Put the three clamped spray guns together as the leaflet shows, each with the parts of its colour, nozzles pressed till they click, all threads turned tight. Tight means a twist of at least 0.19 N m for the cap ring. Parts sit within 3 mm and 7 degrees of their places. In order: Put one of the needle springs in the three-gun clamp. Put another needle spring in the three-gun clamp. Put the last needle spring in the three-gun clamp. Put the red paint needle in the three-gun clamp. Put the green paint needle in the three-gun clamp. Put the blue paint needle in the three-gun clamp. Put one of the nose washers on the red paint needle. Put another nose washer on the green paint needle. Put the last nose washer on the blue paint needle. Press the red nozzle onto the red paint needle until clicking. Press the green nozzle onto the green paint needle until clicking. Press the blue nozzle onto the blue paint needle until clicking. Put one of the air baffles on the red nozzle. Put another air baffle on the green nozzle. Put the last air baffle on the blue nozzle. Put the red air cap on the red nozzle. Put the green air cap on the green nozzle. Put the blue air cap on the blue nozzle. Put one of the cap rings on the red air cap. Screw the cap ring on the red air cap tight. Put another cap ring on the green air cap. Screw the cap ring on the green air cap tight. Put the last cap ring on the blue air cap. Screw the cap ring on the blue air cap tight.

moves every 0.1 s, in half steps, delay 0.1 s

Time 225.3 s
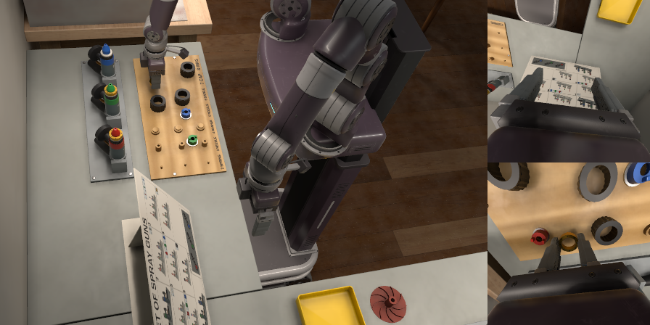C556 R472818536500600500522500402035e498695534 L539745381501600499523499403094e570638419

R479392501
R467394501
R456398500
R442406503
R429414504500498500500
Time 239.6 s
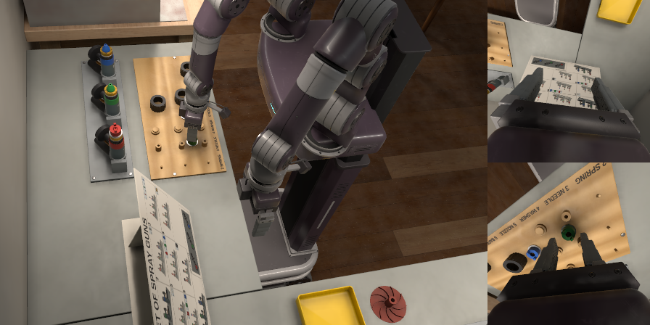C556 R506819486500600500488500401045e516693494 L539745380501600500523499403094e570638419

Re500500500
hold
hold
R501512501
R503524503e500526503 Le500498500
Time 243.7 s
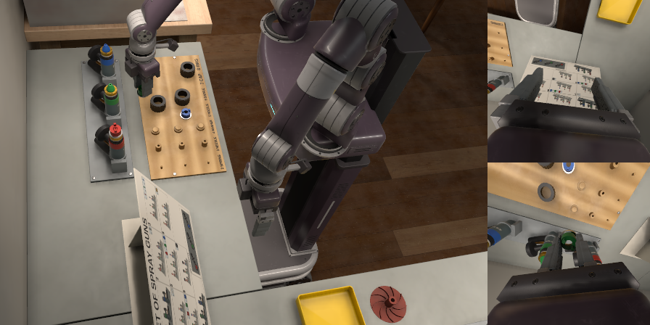C556 R463783495501600500570500428029e508677511 L539745380501600500523499403094e570638419

R413494519500462503500
R427508516500462503500
R456520512500464503500
R480528505500466503500
R496524501500476503500
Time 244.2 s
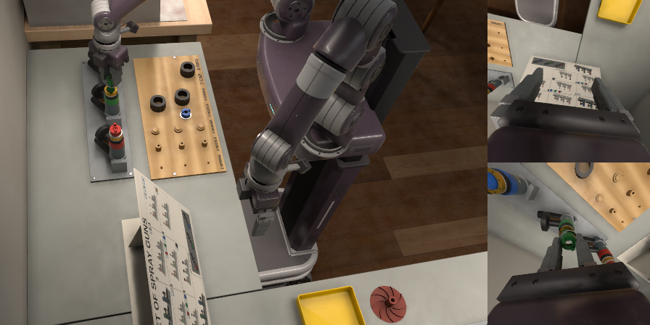C556 R444784499501600500590499457029e498686512 L539745381501600500523499403094e570638419

R501514501501488501500
R503506500500496500500
hold
hold
hold
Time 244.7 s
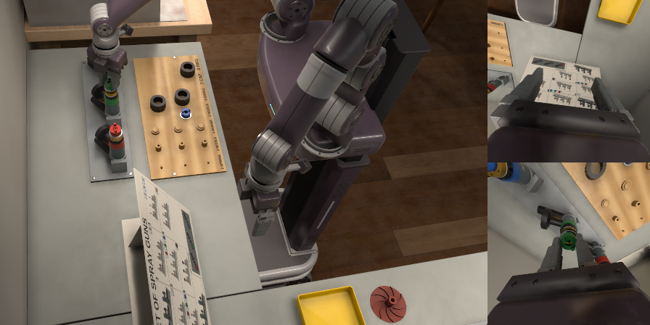C556 R444787499500600500594500465029e498688512 L539745380501600500523499403094e570638419

hold
hold
hold
R504496502
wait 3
R501502501
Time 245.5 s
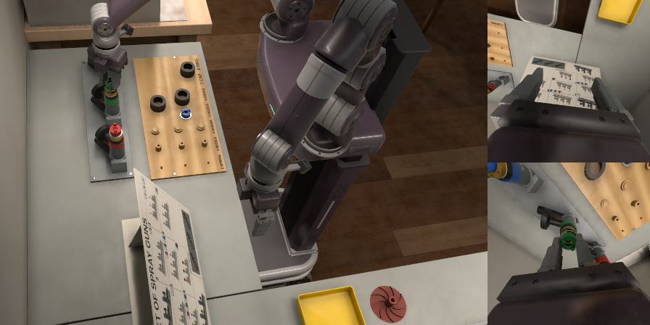C556 R444787499500600500594500465029e498687512 L539745380501600500523499403094e570638419

R501506501
R501506501
R501506501
R501504501
R501502501
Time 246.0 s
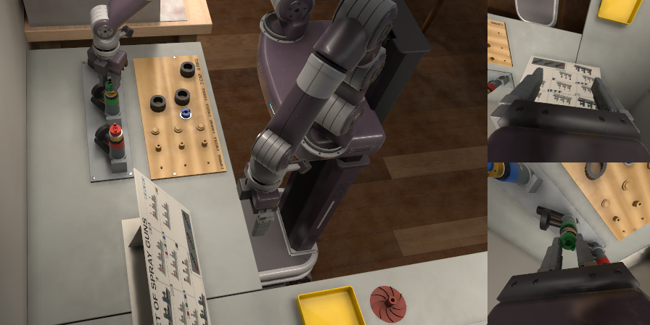C556 R444789499500600500594500465029e497689512 L539745380501600500523499403094e570638419

R501500501500498500516
hold
hold
hold
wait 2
R501490501500508500500
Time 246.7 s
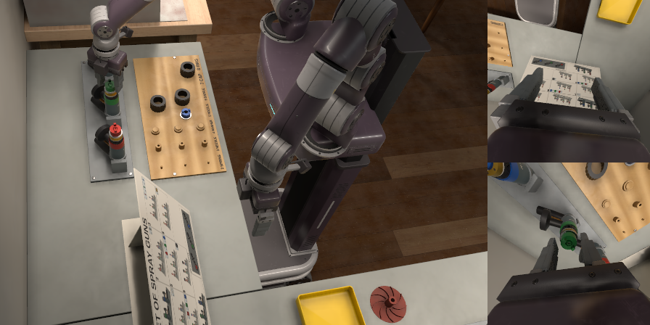C556 R444789499500600500594500466045e497689512 L539745380501600500523499403094e570638419

R504482502500516500500
R511472503500524500500
R518470505500532500500
R532474508500536500500
R548484513500536500500
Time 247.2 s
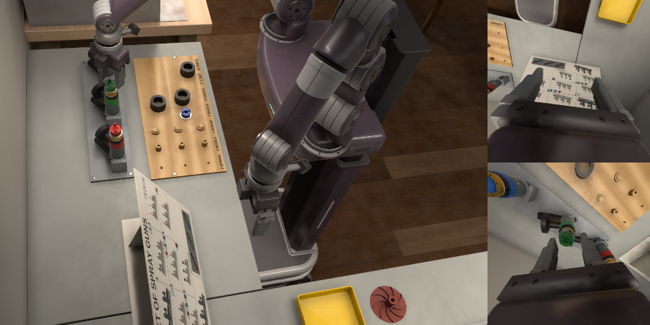C556 R448783500500600500583500444045e501683513 L539745380501600500523499403094e570638419

R560496514500536500500
R567506516500538500500
R569514517501538499500
R566520517500536497500
R565524516499536499500
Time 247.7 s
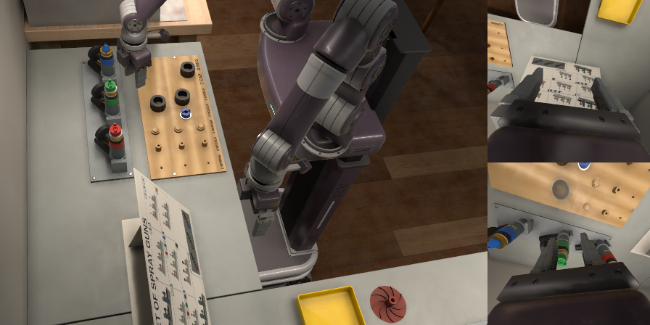C556 R464785504500600500559500419045e510676515 L540745380501600500523499403094e570638419

R565528516500536500500
R565530516500536500500
R565534516500536500500
R562536516500536500500
R559538513500536497500
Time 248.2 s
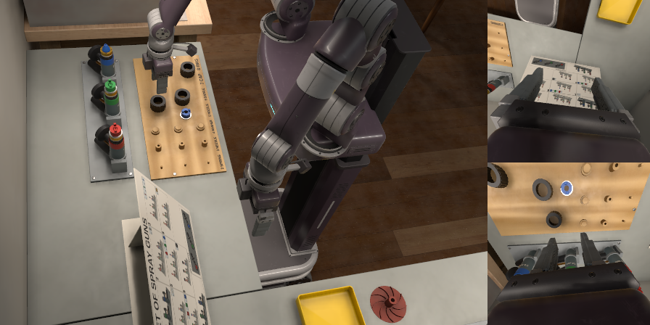C556 R481794508499600500528500404045e514675516 L539745380501600500523499403094e570638419

R556542513500536497500
R553544513500536500500
R551548513500536500500
R546552511500536500500
R538554511500536500500
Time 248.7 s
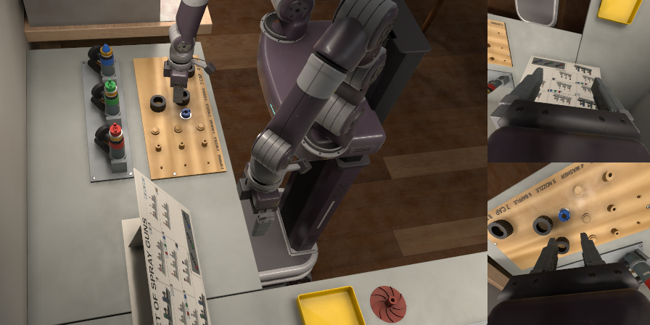C556 R495807511500600500494500400045e514682515 L539745380501600500523499403094e570638419

R529550508499536501500
R518544505499536501500e496538498 Le500498500
R511536503500536500500e503534500 Le500496500
R506526503500534500500e503526500 Le499496499
R503516503500528500500
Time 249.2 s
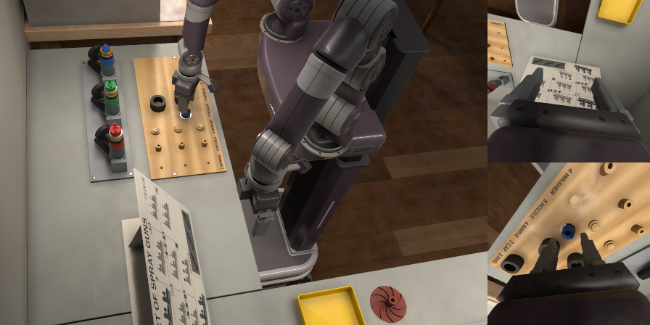C556 R500818512500600500461500408045e513692515 L539745381501600500523499403094e570638419

R501510501500516500500
hold
R501502501
R501500501
hold
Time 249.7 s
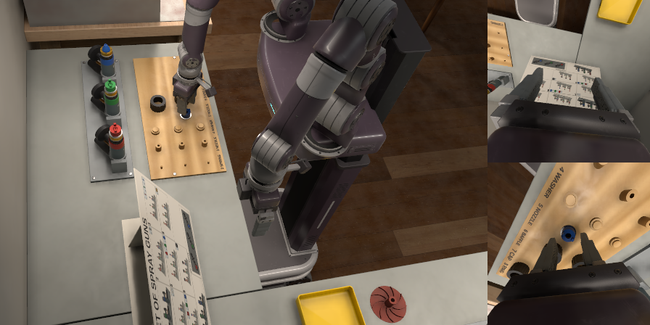C556 R500820512500600500455500411045e512694515 L539745380501600500523499403094e570638419

hold
R503510500
R503522500
R501530501
R501532501e479530495
R503526503e472524494
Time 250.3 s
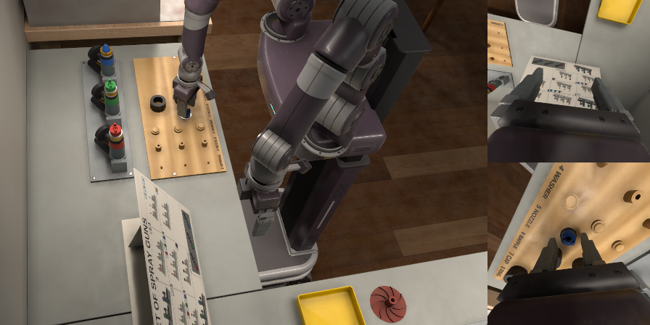C556 R500825512501600500455500411045e509699514 L539745380501600500523499403094e570637419

R501518501e478516494
R501510501e489510497
R501504501e496506498
R501500501
hold
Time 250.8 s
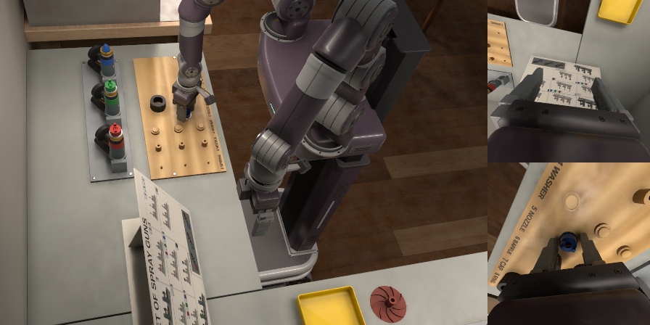C556 R500829512501600500455500411045e506702513 L539745380501600500523499403094e570637419

hold
R501498501499500501479
hold
hold
R500498500500500500500
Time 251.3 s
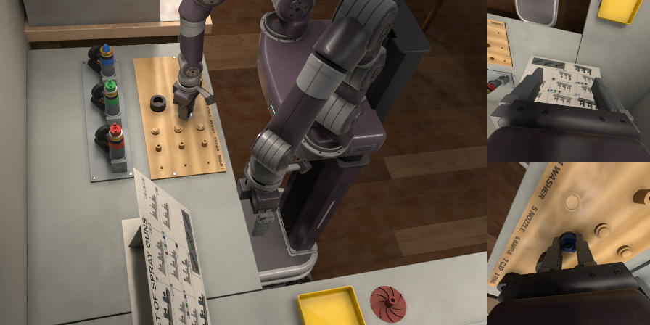C556 R500829512500600500455500411029e506702514 L539745380501600500523499403094e570637419

hold
R501500501500500500494
hold
hold
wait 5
R501484501500498500500
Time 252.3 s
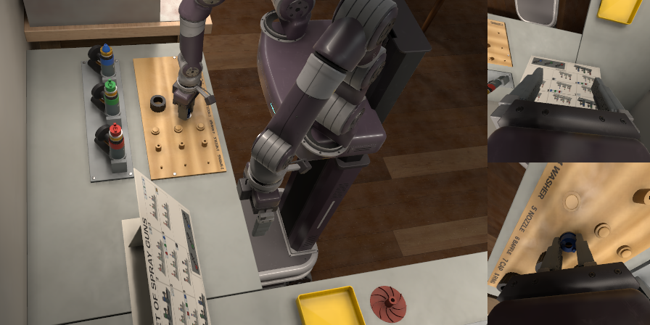C556 R500829512500600500455500411029e506702514 L539745380501600500523499403094e570637419

R501464501500494500500
R497440503500482500500
R494420505500470500500e501424504 Le499500501
R488406508501464499500e486408505 Le500502500
R481402509501462499500e477404505 Le501502501
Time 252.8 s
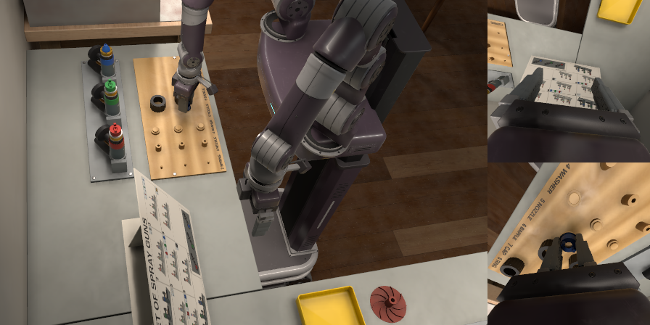C556 R499815512499600500469500405029e507685515 L539745380501600500523499403094e570637419

R476414512501466499500
R474430513501472499500
R473438515501476499500e467440509 Le500502500
R474452513500480500500
R478466512500484500500
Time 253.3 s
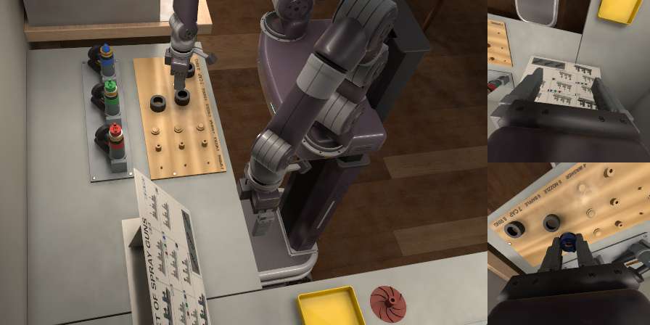C556 R491794515500600500497500400029e500666517 L539745380501600500523499403094e570638419

R480472508500486500500
R480472508499486499500
R479470509499486499500
R469466513497482500500
R447456523499474499500
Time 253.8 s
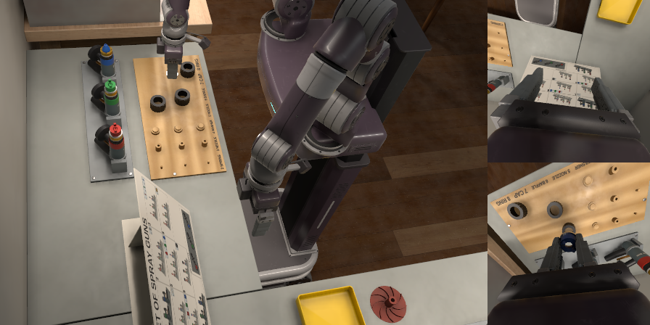C556 R485787518500600500510500401029e501660520 L539745380501600500523499403094e570638419

R427450531500466500500
R414456537500462500500
R408466540501462501500
R406478540501462501500
R404490541501462501500
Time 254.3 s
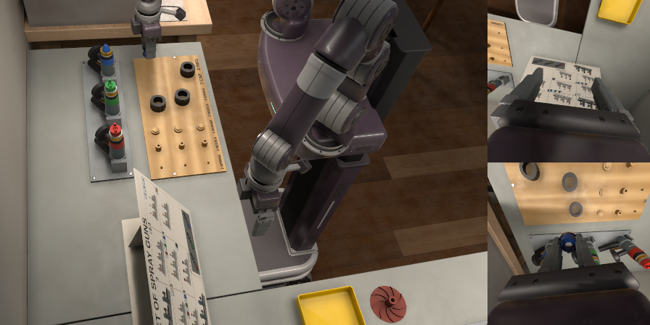C556 R463776526501600500541499409029e500661527 L539745381501600500523499403094e570638419

R404502541500462503500
R407516538500462503500
R417528534501462501500
R433538528501462501500
R460542516500462503500
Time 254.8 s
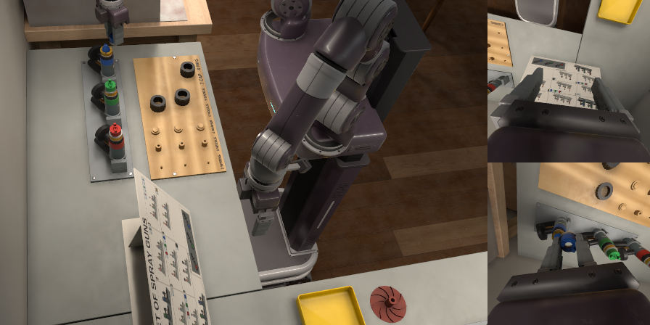C556 R439780536502600500570499429029e489678533 L539745381501600500523499403094e570638419

R484536507501468504500
R497524503501478504500
R501512499
R504506499500498500500
hold
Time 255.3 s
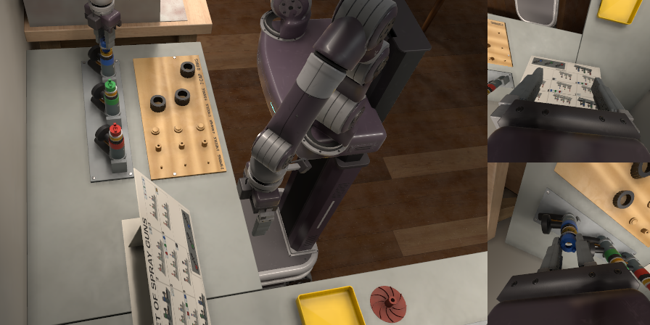C556 R435787538500600500583500445029e487683533 L540744381501600499523499403094e570638419

hold
hold
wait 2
R503496500
hold
R501496499
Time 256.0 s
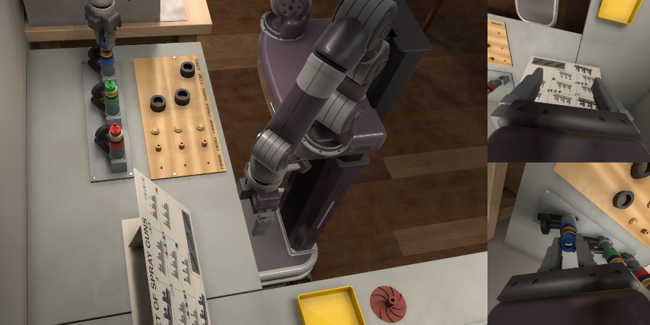C556 R435787538500600500583500445029e487683533 L539745381501600499523499403094e570638419

hold
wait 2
R504502502
R503504503
R501506501
R501506501
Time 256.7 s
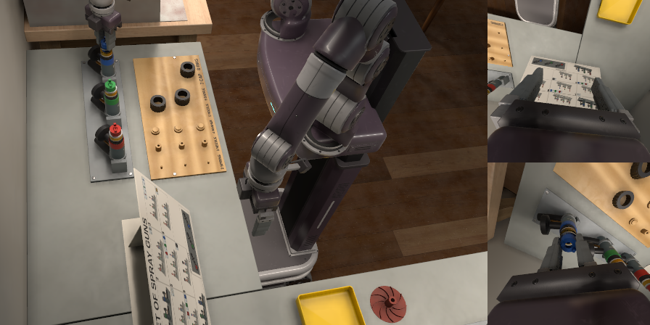C556 R435788538500600500583500445029e487684533 L539745381501600499523499403094e570638419

R503508500
R503506500
R501506499
R500504500
R501504501
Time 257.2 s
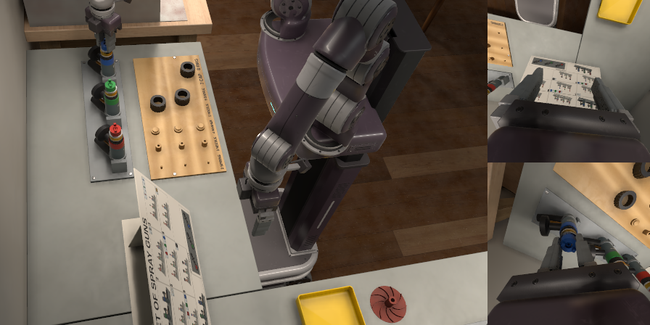C556 R435790538500600500583500445029e486685533 L539745381501600499523499403094e570638419

R503502500500500500516
hold
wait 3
R501498501
hold
hold
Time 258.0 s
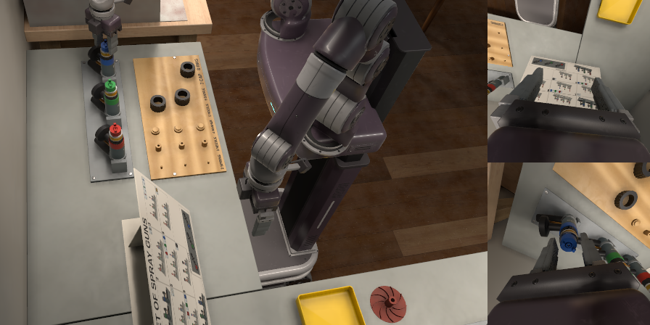C556 R435791538500600500583500445045e486686533 L539745381501600499523499403094e570638419

R503482500
R507466499
R528458495
R554460490500502500520
R581472487
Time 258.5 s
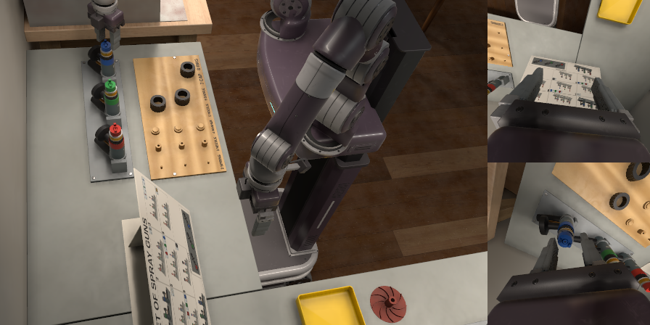C556 R440783537500600500583500444059e490676533 L539745381501600499523499403094e570638419

R601486484500502500500
R609500482
R609514482500502497500
R608526483500502497500
R602534483499502499500
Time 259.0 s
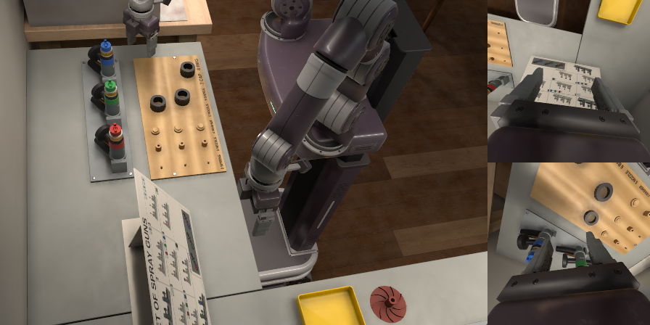C556 R468784532499600500582501443065e498664530 L539745381501600500523499403094e570638419

R598546484499502499500
R592556487500502497500
R582570488501502499500
R571580488500502500500
R553586492500502500500
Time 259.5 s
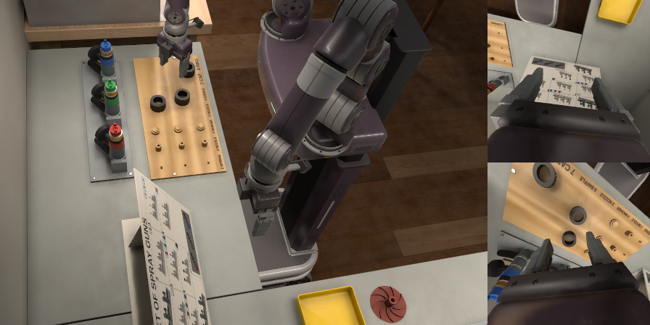C556 R491801528500600500581500441065e492674528 L539745381501600500523499403094e570638419

R537588495500502500500
R523574498500502500500
R510554499
R503532500500502500500
R503516500
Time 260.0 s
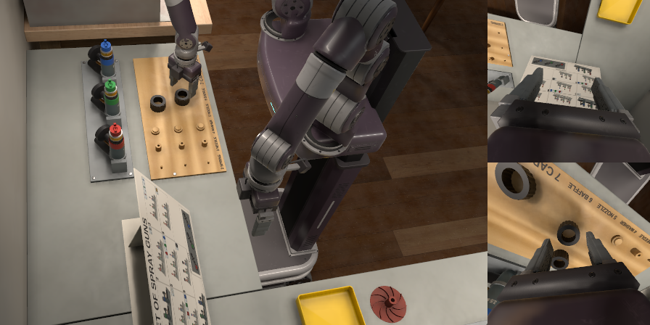C556 R496819527501600500580500440065e485692527 L539745381501600500523499403094e570638419

hold
R501500501
hold
hold
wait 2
R500508500
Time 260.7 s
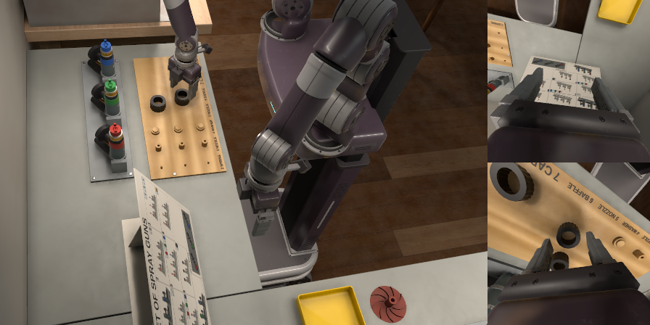C556 R496820527501600500580500440065e485693527 L539745381501600500523499403094e570638419

R500520500499500501500
R500528500
R501530501
R501524501
R501516501
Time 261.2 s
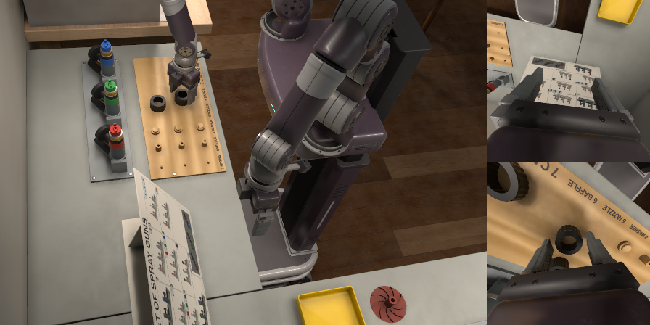C556 R496827527500600500580500440065e484700528 L539745381501600500523499403094e570638419

R503508500
R503504500
hold
hold
R500498500500500500479
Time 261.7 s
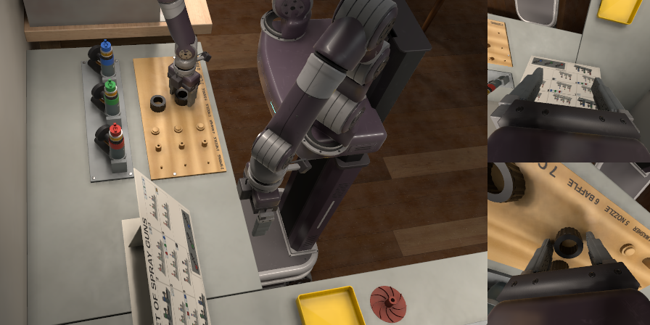C556 R496828527500600500580500440065e484702528 L539745381501600500523499403094e570638419

hold
hold
hold
R501498501500500500493
R501498501500500500504
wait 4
R503484500500494500500
R500468497500488500500
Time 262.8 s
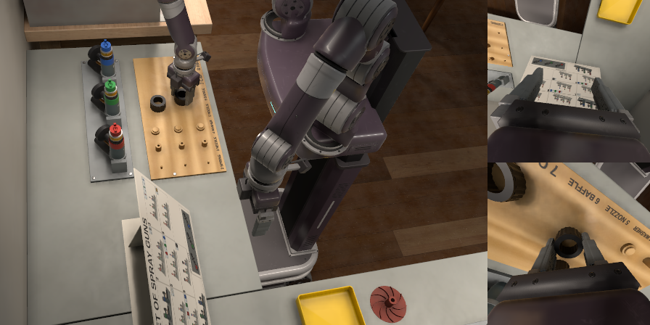C556 R496828527500600500580500440049e484700527 L539745381501600500523499403094e570638419

R495448489500476500500
R491432479500466500500
R481422466500462500500
R472420453500462500500
R466424444500462500500
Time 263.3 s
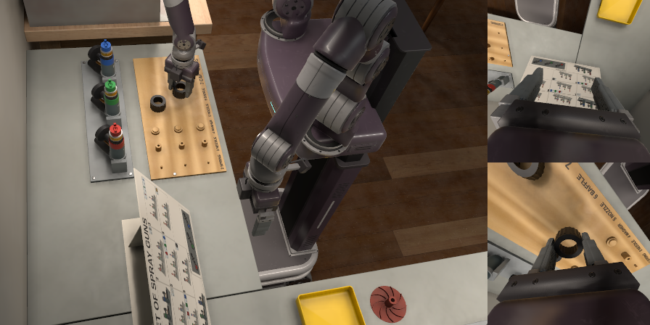C556 R492811522500600500593500463049e489682520 L539745381501600499523499403094e570638419

R464428438500462500500
R461434435499462499500
R457438431499460499500
R454442428500460500500
R455446427500462500500
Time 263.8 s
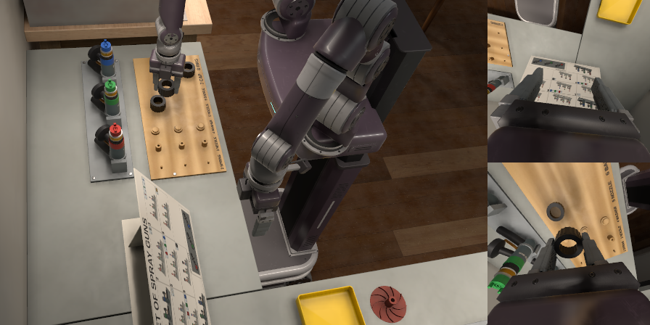C556 R481794504500600500600500499049e499667508 L539745381501600499523499403094e570638419

R455452427499462501500
R454454425497462500500
R454458425497462500500
R453460424499462501500
R451466422500462500500
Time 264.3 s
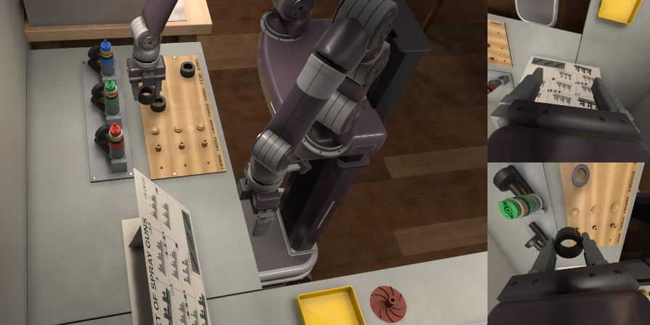C556 R468781484500600500594500534049e503666499 L539745380501600499523499403094e570638419

R450472421500462500500
R451482422499462501500
R454492428499462501500
R465512445499462501500
R477528464497462500500
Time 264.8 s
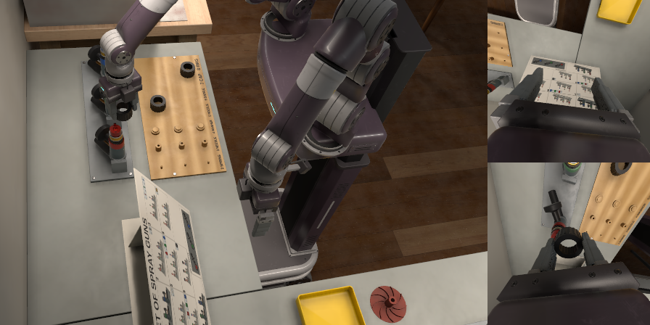C556 R455777463500600501576499565049e500676490 L539745380501600500523499403094e570638419

R489538486496462501500
R497538500497466503500
R501528504500476503500
R501514504500488500500
hold
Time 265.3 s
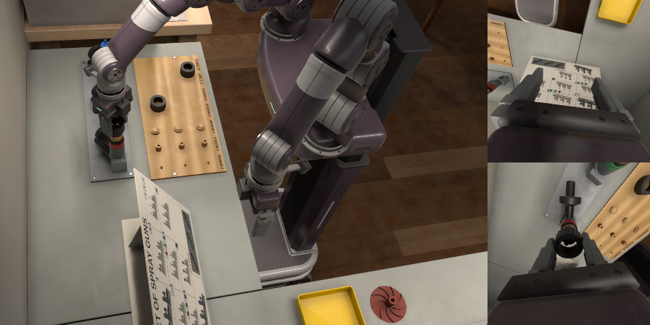C556 R453785460500600500554500584049e498683488 L539745380501600500523499403094e570638419

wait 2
R503498503
hold
R501498504
R501498504
hold
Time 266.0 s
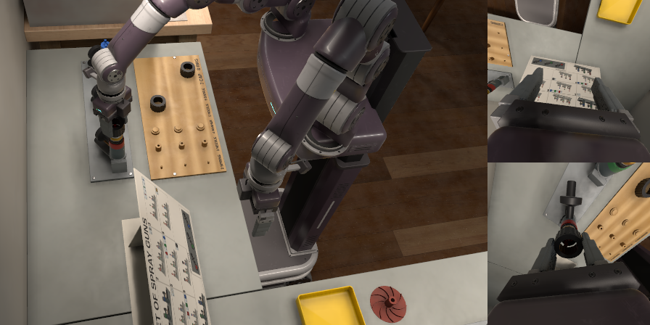C556 R453786460500600500553500585049e498683488 L539745380501600500523499403094e570638419

hold
R503502503
R503506503
R503508503
R501510501
R501510501
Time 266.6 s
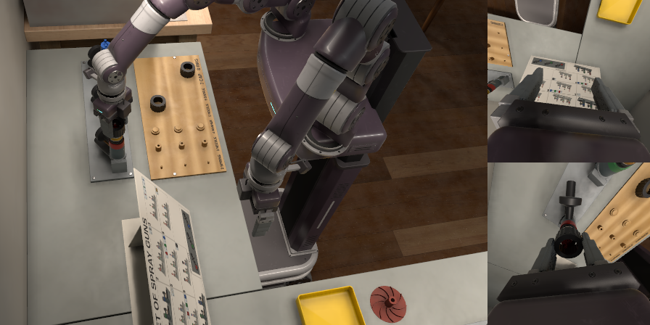C556 R453787460500600500553500585049e498684488 L539745380501600500523499403094e570638419

R501510501
R503510503
R503510503
R503508503
R501508501
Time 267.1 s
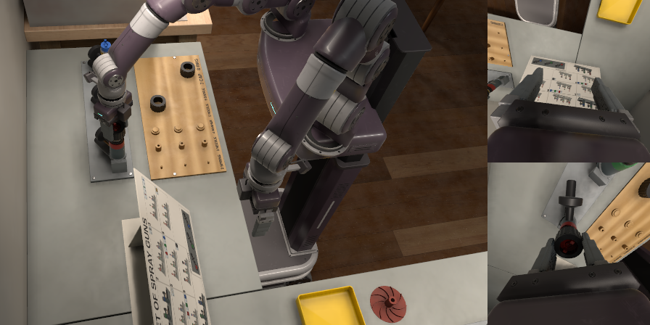C556 R453791460500600500553500585049e497687487 L539745380501600500523499403094e570638419

R501510501
R501510501
R501508501
R501506501
R501504504
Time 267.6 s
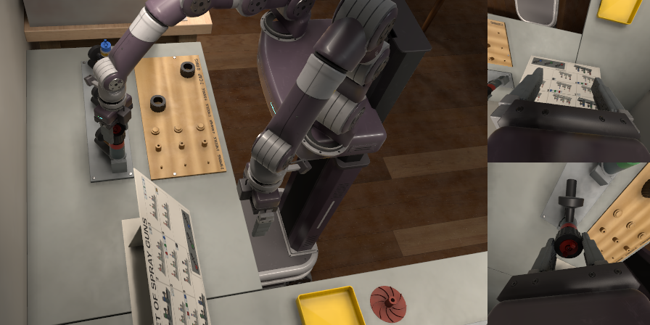C556 R453794460500600500553500585050e496689487 L539745380501600500523499403094e570638419

R501502504
hold
hold
R501504501500544500500
R501504501500590500500
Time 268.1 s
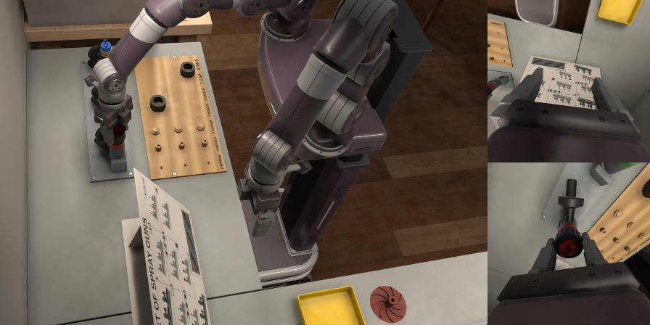C556 R453794460500600500563500578049e496689487 L540745380501600500523499403094e570638419

R501504501500608500500
R501504504500610500500
R501504504500610500500
R501504504500610500500
R503504503500610500500
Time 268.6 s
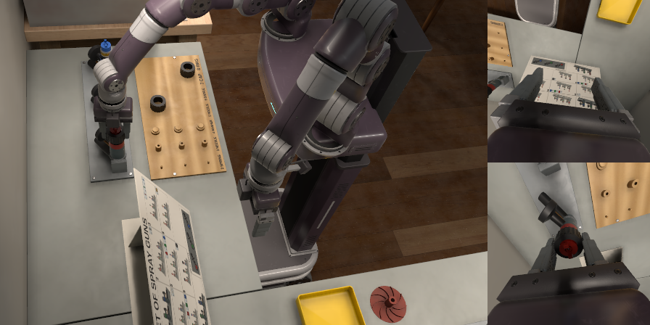C556 R453794460500600500599500488049e496689487 L540745380501600500523499403094e570638419

R503504503500610500500
R503504503500612500500
R503504503500612500500
R503504503499612499500
R503504503499610499500
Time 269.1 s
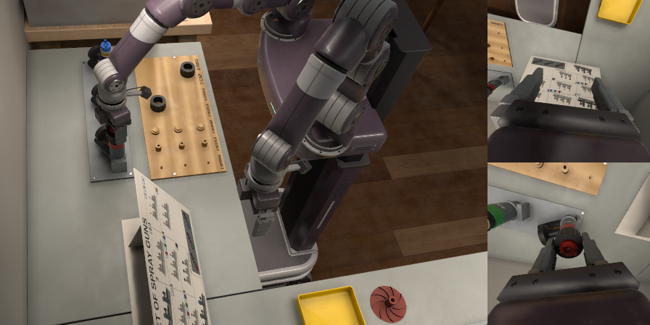C556 R453794460500600500542500409049e496689487 L539745380501600500523499403094e570638419

R503504503500610500500
R503504503499612499500
R503504503499610499500
R503504503499610499500
R503504503499610499500
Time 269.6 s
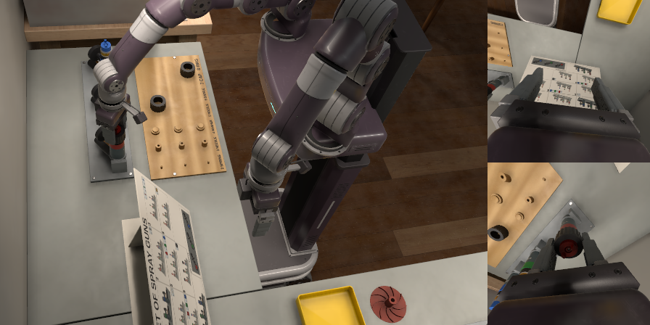C556 R453794460500600500445500416049e496689487 L540745380501600500523499403094e570638419

R503504503499610499500
R503504503499610501500
R501504501499610501500
R501504501499612499500
R501502501499612501500
